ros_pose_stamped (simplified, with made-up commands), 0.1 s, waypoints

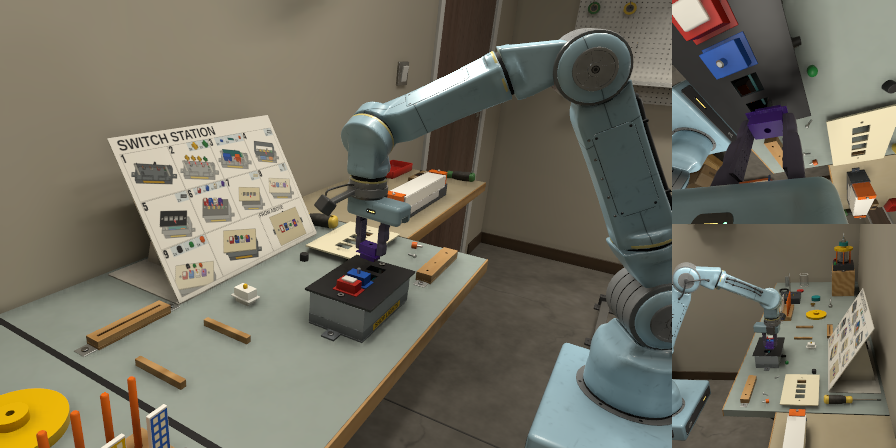R 513 176 104, 0 0 -100, 100 -10 0, 33. Camera 125 903 437, 49 -80 -34, -84 -54 5
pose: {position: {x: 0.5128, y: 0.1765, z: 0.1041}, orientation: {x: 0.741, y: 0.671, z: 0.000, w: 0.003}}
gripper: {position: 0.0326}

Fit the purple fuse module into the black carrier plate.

pose: {position: {x: 0.5005, y: 0.1811, z: 0.0969}, orientation: {x: 0.700, y: 0.714, z: 0.001, w: 0.002}}
gripper: {position: 0.0000}
